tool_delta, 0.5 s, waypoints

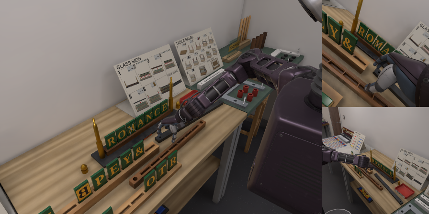R 16 645 692, -11 99 -13, -80 -1 60, 56, tips 12 7 105, 20 74 105, 5 75 106, -9 34 55, -18 33 50. Base. Camera 729, -1 58 82, 100 1 0

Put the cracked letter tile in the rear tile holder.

R534607457500487509476t500510499i500488500m500487500r500500500l500500500 B500500500
